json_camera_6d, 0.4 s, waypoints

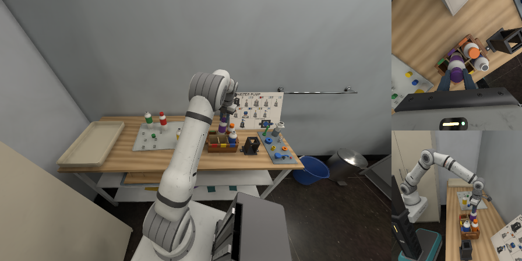R 183 -70 850, 0 73 68, 82 39 -42, 28. Base. Head -72 43. Camera 750, 0 -73 -68
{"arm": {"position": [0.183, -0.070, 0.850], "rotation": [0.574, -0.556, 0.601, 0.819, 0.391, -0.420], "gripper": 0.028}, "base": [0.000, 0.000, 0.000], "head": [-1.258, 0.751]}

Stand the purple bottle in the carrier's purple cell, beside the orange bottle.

{"arm": {"position": [0.184, -0.033, 0.885], "rotation": [0.579, -0.556, 0.596, 0.816, 0.397, -0.421], "gripper": 0.000}, "base": [0.000, 0.000, 0.000], "head": [-1.255, 0.752]}
